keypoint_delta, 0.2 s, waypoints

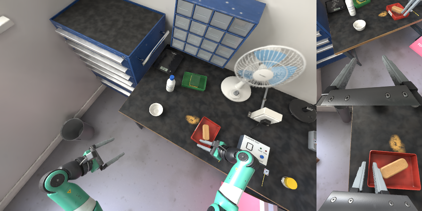R 248 715 40, -43 85 31, 59 0 81, 20. L -206 613 17, 51 74 43, 65 0 -76, 80. Base. Head 0 69. Camera 1511, 0 93 36, 100 0 0

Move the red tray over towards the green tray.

R500518500500500500500500500 L500500500 B500500500
